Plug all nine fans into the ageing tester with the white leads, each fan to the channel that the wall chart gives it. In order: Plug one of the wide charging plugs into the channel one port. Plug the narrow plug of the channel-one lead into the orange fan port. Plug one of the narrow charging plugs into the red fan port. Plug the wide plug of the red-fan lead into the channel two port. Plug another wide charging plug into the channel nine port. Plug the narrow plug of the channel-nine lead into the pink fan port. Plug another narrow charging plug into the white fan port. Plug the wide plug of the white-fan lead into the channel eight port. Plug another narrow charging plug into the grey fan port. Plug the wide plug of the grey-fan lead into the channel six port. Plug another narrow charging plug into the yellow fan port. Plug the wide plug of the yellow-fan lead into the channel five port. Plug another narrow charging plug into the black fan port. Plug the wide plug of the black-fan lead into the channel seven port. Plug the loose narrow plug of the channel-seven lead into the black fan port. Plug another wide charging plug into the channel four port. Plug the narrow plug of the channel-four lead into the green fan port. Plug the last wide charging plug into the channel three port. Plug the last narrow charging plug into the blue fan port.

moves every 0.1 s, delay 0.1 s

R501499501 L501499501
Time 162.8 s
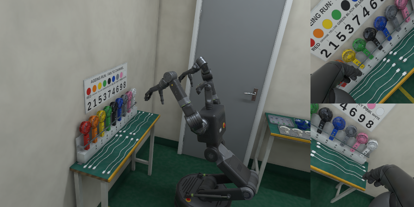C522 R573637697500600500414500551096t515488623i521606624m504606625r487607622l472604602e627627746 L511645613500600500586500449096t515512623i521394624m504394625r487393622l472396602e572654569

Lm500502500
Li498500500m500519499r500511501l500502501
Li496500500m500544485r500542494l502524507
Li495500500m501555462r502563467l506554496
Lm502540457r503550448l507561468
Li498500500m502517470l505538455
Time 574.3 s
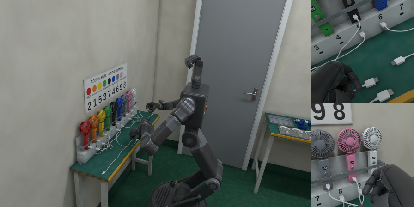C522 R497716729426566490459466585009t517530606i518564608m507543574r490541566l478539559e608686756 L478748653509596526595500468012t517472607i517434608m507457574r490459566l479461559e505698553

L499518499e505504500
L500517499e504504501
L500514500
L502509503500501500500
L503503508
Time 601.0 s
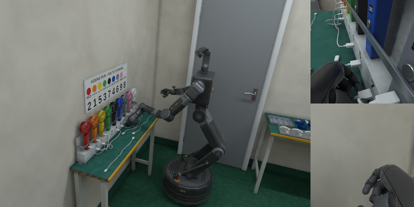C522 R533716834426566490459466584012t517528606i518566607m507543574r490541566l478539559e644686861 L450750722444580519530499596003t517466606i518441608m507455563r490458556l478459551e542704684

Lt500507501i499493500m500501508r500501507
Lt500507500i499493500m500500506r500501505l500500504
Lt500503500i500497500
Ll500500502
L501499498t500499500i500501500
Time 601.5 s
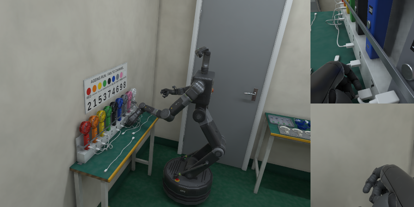C522 R534716834426566490459466584014t517526606i518568607m507543574r490541566l478539559e644686861 L450750722443580519530499595014t518473607i517433608m507457574r490460566l478461559e542704684

L506497496500501500500m499500500
L512494494
R499500500500498499500 L520491492499502500500
R498501501501496497500 L525487491499503500500e511505474
R497503503502493493500 L525486490499508499500e511503467
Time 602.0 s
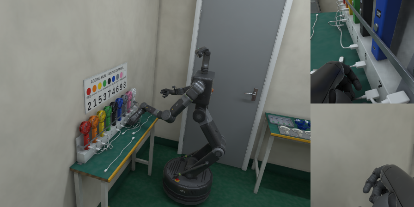C522 R533716834426567489458466584014t517526606i518568607m507543574r490541566l478539559e644686862 L455748720444580519531499595012t518472607i517434608m506456574r490460566l478461560e544706679

R495505504502491490500 L523486491499513499500e510499462
R493506505502489488500 L522484491498518498500
R492506505502487488500 L523482492498520497500
R492506505502486487500 L524481492498520497500
R492506506502486487500 L524480493499519499500
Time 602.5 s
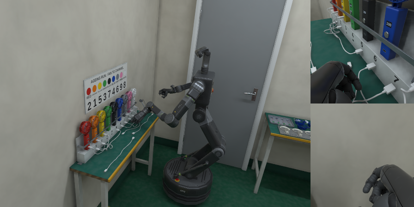C522 R531720836441578481439472575014t517526606i518568607m507543574r490541566l478539559e642678866 L467740716451582529552501585012t518472607i517434608m506456574r490460566l478461560e550705660

R492507506502487487500 L523479495499517504500
R492507506502487488500 L522479497498515510500
R492507506502487488500 L522480498498515513500
R492507506503487487500 L522478499499515513500e514483468
R492507505503486487500 L523477499499515513500e513481469
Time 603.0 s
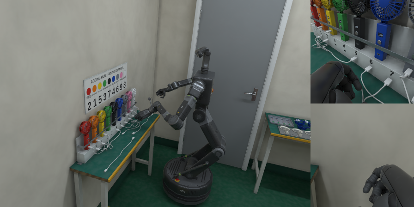C522 R528724839465589473419486557014t517526606i517568607m507543574r490541566l478539559e636671870 L479730715454579540574510566012t518472607i517434608m506456574r490460566l478461560e556699642

R492506505502486487500 L522477500499514513500e513481472
R492506505502487488500 L521478500499514513500e513482474
R493505504502489489500 L520479500499513512500e511481477
R495505503501491492500 L515485500499510509500
R497502501501494495500 L510490500500506506500
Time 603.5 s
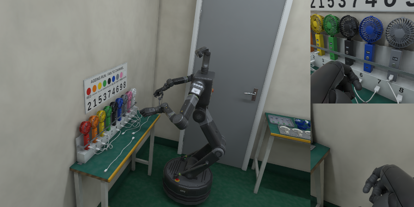C522 R525728841491595471407503538014t517526606i518568607m507543574r490541566l478539559e626669870 L490719715448569550584529546012t518472607i517434608m506456574r490460566l478461560e563690629

R499501501501497497500 L505495500500503503500
hold
hold
hold
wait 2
L499500499
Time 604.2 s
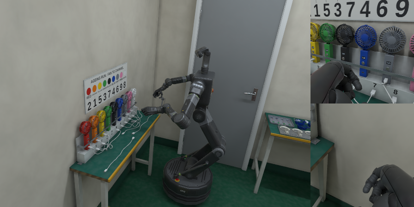C522 R524729842498596472406507532014t517526606i518568607m507543574r490541566l478539559e623669870 L492716715447567553585534541012t518472607i517434608m506456574r490460566l478461560e564687626

hold
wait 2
B500501500
B500506500
B500512499
B500518499
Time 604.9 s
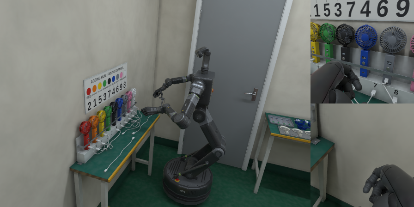C522 R524729841497596472406507532014t517526606i518568607m507543574r490541566l478539559e623669869 L492716715447567553584534541012t518472607i517434608m506456574r490460566l478461560e564687625

R499498497500500500500 B500525499
B500531499
B500536499
B500541499
B500546498
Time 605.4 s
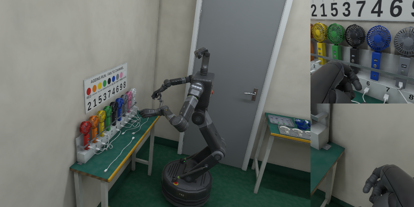C522 R520729828497596471406507533014t517526606i518568607m507543574r490541566l478539559e619669856 L487716701447567553585534541012t518472607i517434608m506456574r490460566l478461560e559687611

B501550498
B501554498
B500558498
B500561497
B500564497
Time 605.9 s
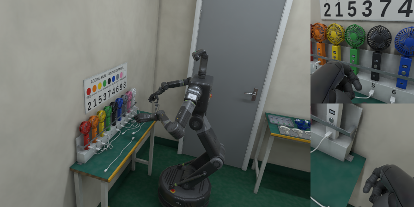C522 R511729802497596471406507533014t517526606i518568607m507543574r490541566l478539559e611669829 L477716676448567553585534540012t518472607i517434608m506456574r490460566l478461560e548687585

R500499499 B500567497
B501568498
B501567498
B500567497
B500568497
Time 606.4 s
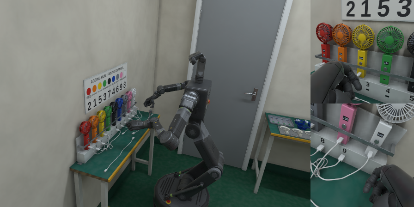C522 R500729768497596472406507534014t517526606i518568607m507543574r490541566l478539559e600669795 L465716642448567554585534539012t518472607i517434608m506456574r490460566l478461560e535687552

B501567498
B501564498
B500563497
B500559497
B500556498
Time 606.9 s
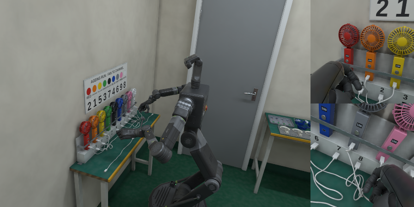C522 R488729735497596472407507535014t517526606i518568607m507543574r490541566l478539559e589669761 L452716610449567555586534539012t518472607i517434608m506456574r490460566l478461560e521687518

B500553498
B500550498
B501544498
B501539499
B500534499
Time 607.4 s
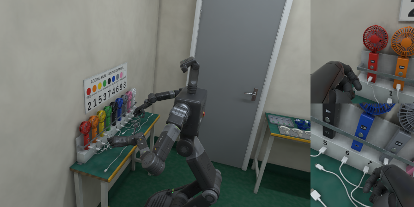C522 R479729707496596472407507536014t517526606i518568607m507543574r490541566l478539559e578669731 L441716582450566555586534538012t518472607i517434608m506456574r490460566l478461560e509687489

B500527499
B500522499
B500516499
B500509500
hold
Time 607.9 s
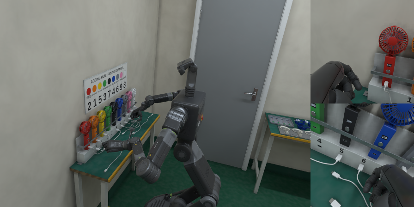C522 R475729697496596472407507536014t517526606i518568607m507543574r490541566l478539559e575669721 L437716572450567555586534538012t518472607i517434608m506456574r490460566l478461560e505687480

hold
hold
hold
hold
Rt500499500i500501500
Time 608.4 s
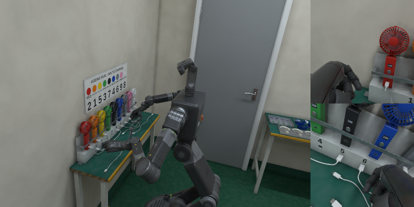C522 R475729697496596472407507536014t517526606i518568607m507543574r490541566l478539559e575669721 L437716571450567555586534538012t518472607i517434608m506456574r490460566l478461560e505687479

R497502498t499493500i499506500
R492507496t498488502i498512502
R485514491500499500500t497485510i497515511
R478519488500498500500t499486515i499514517
R475522485500497500500t500483514i500515513
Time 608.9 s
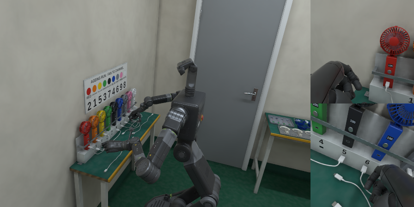C522 R471732695496596472407507536032t515515610i515580612m507543574r490541566l478539559e571672719 L437716571450567555586534538012t518472607i517434608m506456574r490460566l478461560e505687479

R475521486t502484509i501512507
R481516489501499500500t501488503
R488510493501499500500t500495500i500505500
R495504497t499498499i500503499
Rt499499500
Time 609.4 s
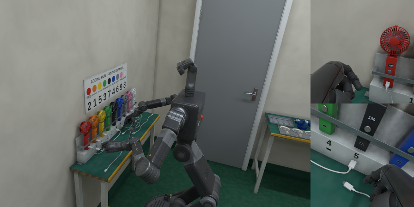C522 R461741689498596472406507533062t516494625i515599626m507543574r490541566l478539559e560679714 L437716571450567555586534538012t518472607i517434608m506456574r490460566l478461560e505687479

hold
hold
hold
R498501501500502501500t500505500i500499499
R496503502500504501500t500511500i500493499
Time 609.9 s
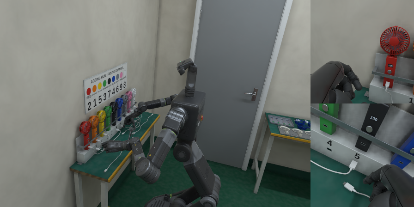C522 R460741689497596472406507533063t515493624i515598626m507543574r490541566l478539559e560679714 L437716571450567555586534538012t518472607i517434608m506456574r490460566l478461560e505687479

R493505503501507502500t500510498i500493499
R490507505502510503500t500509494i500495498
R488508506502511504500t500509488i500494490
R488508506501511503500t501511484i501489482
R490506504501509503500t501510488i501490484
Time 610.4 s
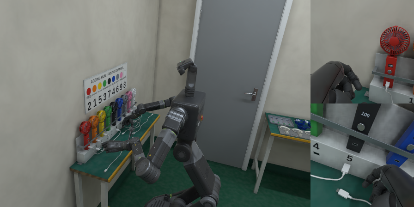C522 R456745691489596475411502546038t515510616i515584620m507543574r490541566l478539559e558683711 L437716571450567555586534538012t518472607i517434608m506456574r490460566l478461560e505687479

R494504503501506502500t501512493i501491491
R498502501t501510498i501490498
Rt501511499i501488500
Rt500502499i500497499r500500499
Rt499495500i500499500r500499500
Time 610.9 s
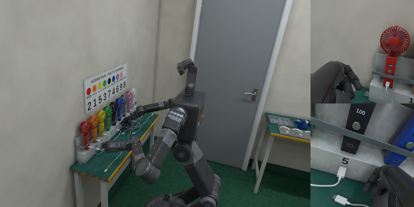C522 R453747692486596476415500552013t517527606i517567608m507543574r490541566l478539559e557686709 L437716571450567555586534538012t518472607i517434608m506456574r490460566l478461560e505687479

Rt500499500i500497500
hold
Rt501504500
Rt501504500i500499500
R499501499499500501500t500506498i501494498m500500499r500501499
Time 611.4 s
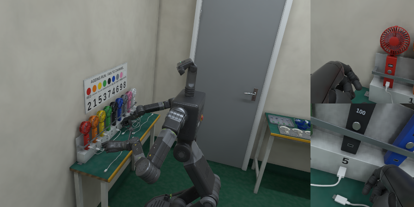C522 R453747692486596476415500552012t517526606i518564608m507543574r490540566l478539559e557686709 L437716571450567555586534538012t518472607i517434608m506456574r490460566l478461560e505687479

R498504497497500502500t500501500i500500501m499500501r500501500
R496509493493500504500t500501499i500498499m499500500
R493513489489500506500t500499501i499503501m500501501
R493515488489500507500
R495513491492500505500t500500501
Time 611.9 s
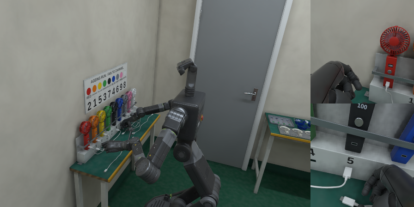C522 R451751688480592466415501552009t517530606i518563607m506543574r490541566l478539559e557688708 L437716571450567555586534538012t518472607i517434608m506456574r490460566l478461560e505687479

R497511493496500503500i500501500r500499500
R498511494
R499512495r499499500
R499512495e496502497
R499510497
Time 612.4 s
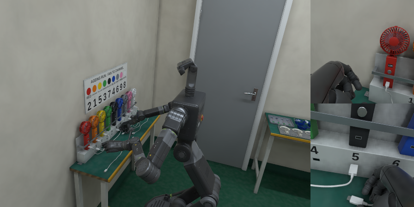C522 R449756686476589462415499552009t517530607i518564608m506544574r490540566l478539559e556692705 L437716571450567555586534538012t518472607i517434608m506456574r490460566l478461560e505687479

hold
Rr500501500
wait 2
Rt500505500i501495500
hold
Ri500495500
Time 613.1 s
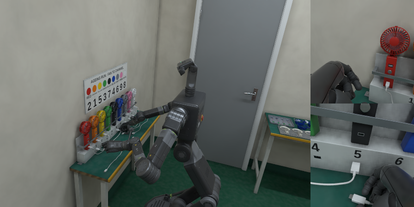C522 R449757686476589462415499552006t518532606i518562608m506544574r490540566l478539559e556692704 L437716571450567555586534538012t518472607i517434608m506456574r490460566l478461560e505687479

Ri500495500
Ri500495500
Rt499500499i500498499m500500499
Rt500504498i501495498m500500497r500500497l501500498
Rt500507497i501493496
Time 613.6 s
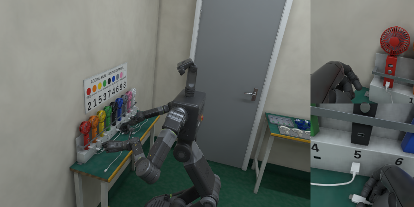C522 R449757686476589462415499552003t518533606i518558608m507544574r490540566l478539559e556692704 L437716571450567555586534538012t518472607i517434608m506456574r490460566l478461560e505687479

Rm500500497r500500497l501500497
R501503499m500500497r500500497
R501500499m500500497l501500498
R501495499i501493497m500500497r500500497l500500498
R501488500m500500497l500500498
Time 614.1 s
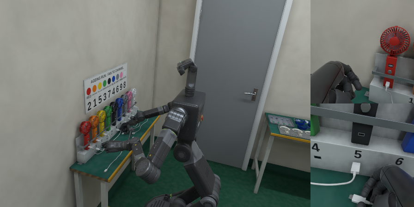C522 R449757686476589462415500552002t518534606i518558608m507544569r490540561l479540555e556692704 L437716571450567555586534538012t518472607i517434608m506456574r490460566l478461560e505687479

R501481500499501500500t500504498i501494497m500500497r500501497l500500498
R504474498500504500500i501495498m500500497l500501498
R508466496500509500500t500503499i501496498
R511458494500514501500r500502500
R513453493500518501500t500504499i501495498r500502500
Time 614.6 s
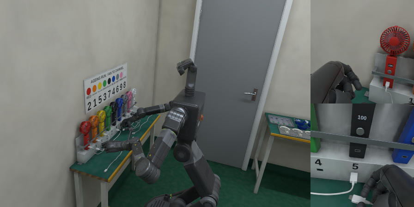C522 R451745684473589463420500559002t518534606i519557608m507544565r490540558l478541552e559690707 L437716571450567555586534538012t518472607i517434608m506456574r490460566l478461560e505687479

R511458492500519501500t500505498i501495497r500502499l500501500
R507471494500520501500i501494497m500501499l500501499e497504496
R503484496500520501500t501506497i501493496r500501498
R500492497500521501500t501507497
R499496497500521501500i501492496m500500499
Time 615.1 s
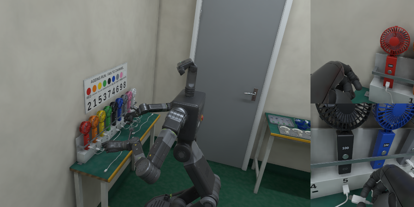C522 R454729682460588475444498583002t518534606i518557608m507545564r490543557l478542551e561692706 L437716571450567555586534538012t518472607i517434608m506456574r490460566l478461560e505687479

R499497496500520501500
R499497497500520500500
R499498497500521500500
R498499497501521501500
R498500497501521501500e480508480
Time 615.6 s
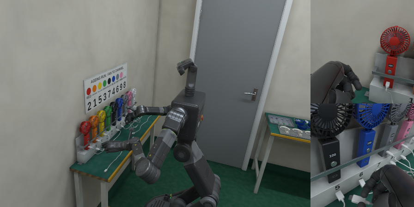C522 R453728681453588491477498597002t518534606i518557608m507545563r490543556l478542551e553699697 L437716571450567555586534538012t518472607i517434608m506456574r490460566l478461560e505687479

R498501498501520501500t500506497i501494496
R497501498500520501500i501494497
R497500498500520501500t500503499i501496498
R497500498500521501500m500500501r500499501l501500501
R493503500500520501500m500499502
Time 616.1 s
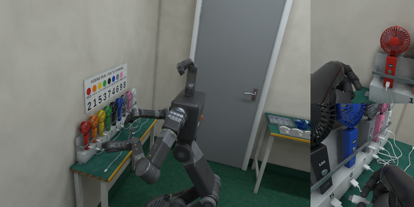C522 R452728681451587509513497599002t517534606i518557609m507545563r490543556l478542551e543703686 L437716571450567555586534538012t518472607i517434608m506456574r490460566l478461560e505687479

R484508501500519501500r500499502
R481510502500515500500
R483510503500511500500
R489507503501506500500t501504498m500500501l500499501
R496503502501503501500e494496497
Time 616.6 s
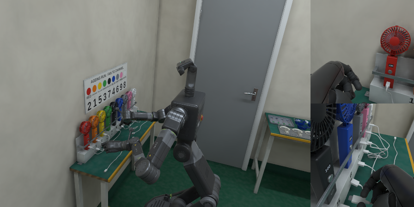C522 R444733682454586522539497592002t517534606i519557609m507544565r490542558l479541552e531702673 L436716571450567555586534538012t518472607i517434608m506456574r490460566l478461560e505687479

hold
Rt500503499
hold
hold
hold
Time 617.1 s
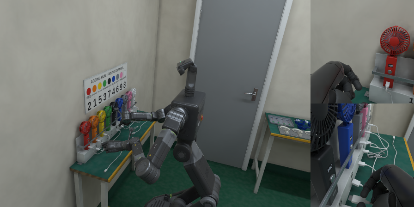C522 R444733682454586523540497592002t518534606i519557609m507544566r490542558l478541553e529701673 L437716571450567555586534538012t518472607i517434608m506456574r490460566l478461560e505687479

R501499501
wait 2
R497500503499501499500t501506497i501494496
R493500504498502499500t501509496i502491495
R489499506498503498500i502491494m500501499r499501499l500501499
R488500506498504498500t501510495i502490494m500501498r499501498
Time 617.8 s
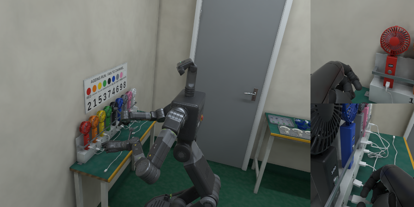C522 R442734683455587522542498591001t518534606i519557608m507544566r490542558l478541553e528700672 L437716571450567555586534538012t518472607i517434608m506456574r490460566l478461560e505687479

R490499506498503499500i501490494l500501498
R493499504499502500500m500500498
R497499503499501500500
hold
R501499500500500500500
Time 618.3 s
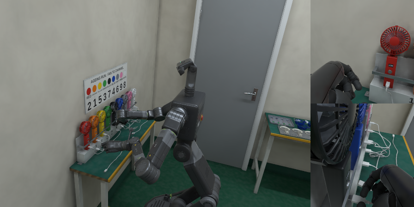C522 R438734685458588522545499589002t518534606i519557608m507545563r490543557l478542551e523696669 L436716571450567555586534538012t518472607i517434608m506456574r490460566l478461560e505687479

hold
hold
R501499500501499500500
R501499500501498500500
R501500500501498500500
